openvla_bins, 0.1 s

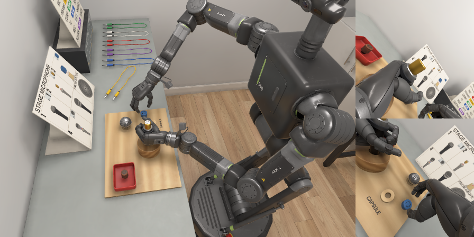R -165 -52 1228, -5 67 74, -84 37 -40, 42, tips 15 19 124, 24 76 126, 6 76 126, -10 40 66, -21 39 59. L -163 17 1079, -65 -63 43, 76 -46 46, 9, tips 15 -16 124, 17 -41 87, 5 -38 71, -10 -34 65, -20 -32 63. Base. Camera 951, 5 -67 -74

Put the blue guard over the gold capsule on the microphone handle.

128 128 129 128 128 128 112 128 128 128 128 128 128 128 128 128 128 128 128 128 128 128 128 128 128 128 128 128 27 128 128 128 128 128 128 128 128 128 128 128 128 128 128 128 128 128 128
